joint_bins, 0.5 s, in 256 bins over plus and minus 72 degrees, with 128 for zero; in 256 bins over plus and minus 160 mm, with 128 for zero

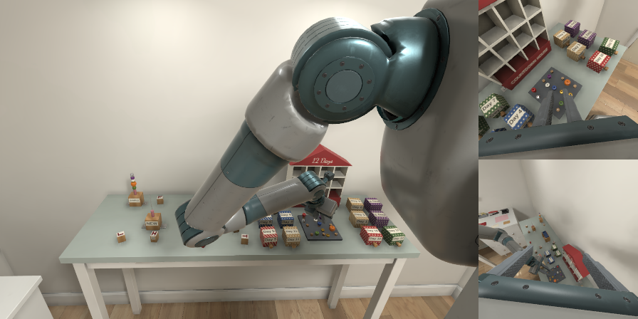R joints 68 32 -35 123 -92 87 19, 541 -33 598, 23 73 -65, 91 -40 -13, 128. L joints 12 34 -52 119 15 -64 -154, 492 90 88, 49 -34 -80, -57 -82 0, 24. Torso joints 922. Base. Camera -265 318 662, 90 11 -43, 13 -99 4

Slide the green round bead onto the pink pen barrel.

128 128 128 128 128 128 128 255 133 132 118 122 126 139 134 47 128 128 128 128
